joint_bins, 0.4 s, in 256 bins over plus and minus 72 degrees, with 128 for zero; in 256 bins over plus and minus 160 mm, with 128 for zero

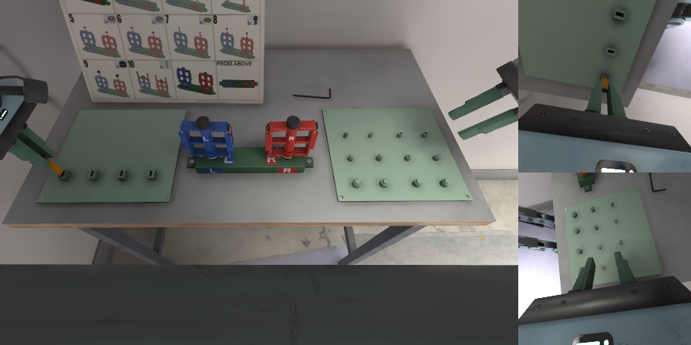R joints 118 73 -94 91 -53 76 -79, 493 -369 95, 0 62 -79, 100 1 0, 36. L joints 118 75 -91 117 -90 90 -48, 433 384 73, -1 1 -100, -100 0 1, 11. Torso joints 382. Base. Head 0 60. Camera 190 0 441, 50 0 -87, 0 -100 0

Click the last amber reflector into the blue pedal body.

128 128 128 128 128 128 128 83 131 126 133 139 126 127 142 0 128 128 128 128 128 128
